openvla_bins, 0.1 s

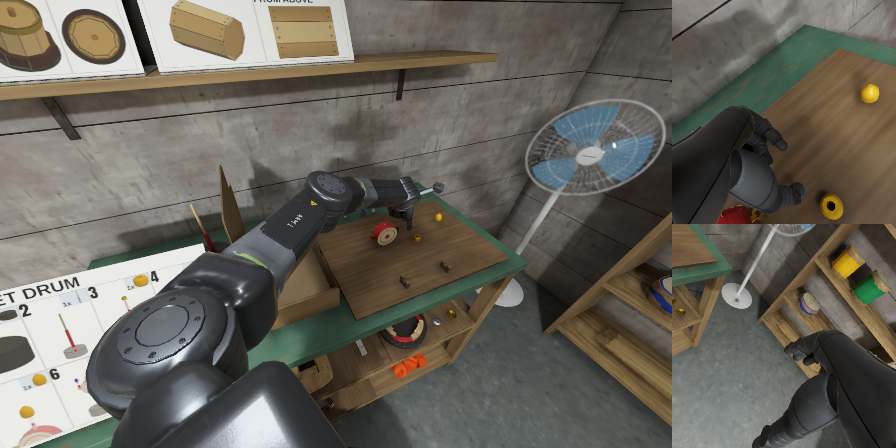R 446 217 235, 2 78 63, 74 -43 51, 96, tips 15 -12 123, 21 106 124, 4 106 125, -13 107 122, -28 104 102. L 257 -6 872, 28 76 59, 6 60 -80, 26, tips 15 -18 125, 15 -75 126, 7 -43 74, -10 -40 66, -21 -39 60. Base. Head 48 38. Camera 602, -2 -78 -63

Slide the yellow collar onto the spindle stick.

128 128 128 128 128 128 255 128 128 128 128 128 128 128 128 128 128 128 128 128 128 128 128 128 128 128 127 128 70 128 128 128 128 128 128 128 128 128 128 128 128 128 128 128 128 128 128 128 128
